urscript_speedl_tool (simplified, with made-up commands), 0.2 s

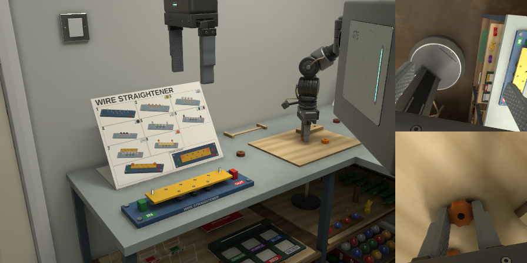R 418 530 1396, 0 100 0, 0 0 100, 28. L -14 112 630, 0 100 0, -43 0 90, 110. Base. Camera 554, -1 33 94, 100 3 0

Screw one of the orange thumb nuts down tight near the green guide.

right: speedl(in_tool([0.000, 0.001, -0.044, 0.00, 0.00, 0.00]), a=5)
right: rq_move(214)
left: speedl(in_tool([0.000, 0.000, 0.000, 0.00, 0.00, 0.00]), a=5)
left: rq_move(0)
set_base([0.000, 0.000, 0.00])
